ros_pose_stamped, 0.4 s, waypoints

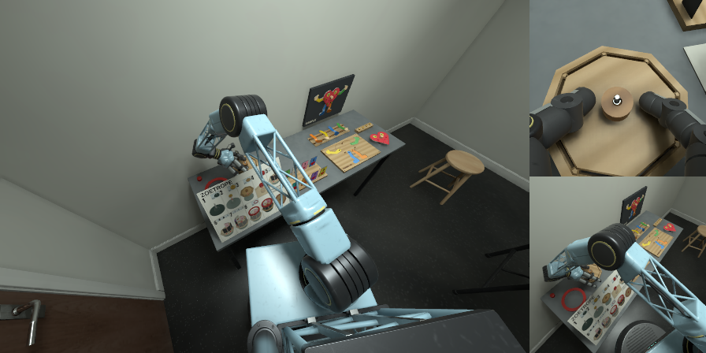R 740 216 85, 10 -76 -64, -99 -13 0, 44, tips 0 -35 176, 30 123 158, 0 32 178, -30 123 158. Camera 13 193 918, 59 -8 -81, -14 -99 0
pose: {position: {x: 0.7402, y: 0.2161, z: 0.0852}, orientation: {x: 0.682, y: -0.597, z: 0.316, w: 0.280}}
gripper: {position: 0.0440}
thumb: {thumb_x: 0.0000, thumb_y: -0.0349, thumb_z: 0.1760}
index: {index_x: 0.0303, index_y: 0.1234, index_z: 0.1582}
middle: {middle_x: 0.0000, middle_y: 0.0324, middle_z: 0.1779}
ring: {ring_x: -0.0303, ring_y: 0.1234, ring_z: 0.1582}

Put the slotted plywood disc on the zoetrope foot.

pose: {position: {x: 0.7404, y: 0.2164, z: 0.1025}, orientation: {x: 0.682, y: -0.597, z: 0.316, w: 0.280}}
gripper: {position: 0.0441}
index: {index_x: 0.0303, index_y: 0.1242, index_z: 0.1572}
middle: {middle_x: 0.0000, middle_y: 0.0325, middle_z: 0.1775}
ring: {ring_x: -0.0303, ring_y: 0.1242, ring_z: 0.1572}
